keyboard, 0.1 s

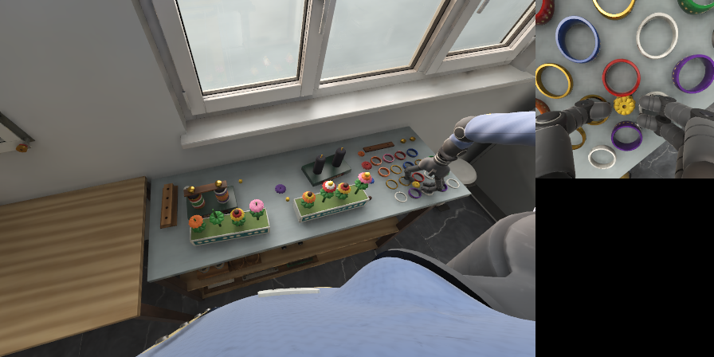R 717 901 590, -1 100 0, 79 1 -61, 38, tips 0 -31 159, 15 30 160, -15 30 160. Base. Head -15 55. Camera 1652, -1 82 57, 100 1 0

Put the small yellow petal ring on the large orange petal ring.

> f1
